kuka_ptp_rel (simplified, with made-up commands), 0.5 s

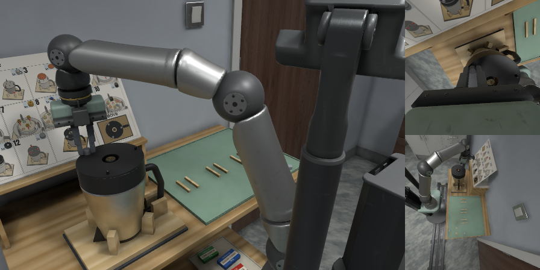R joints -28 16 11 69 -3 94 52, 445 292 256, 0 0 -100, -24 -97 0, 17. Torso joints 309. Base. Camera -242 484 620, 70 -56 -45, -62 -78 0

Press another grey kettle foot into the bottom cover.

PTP_REL {A1 -0.04, A2 0.22, A3 0.00, A4 -0.87, A5 -0.01, A6 0.68, A7 0.01}
GRIP(28.8)
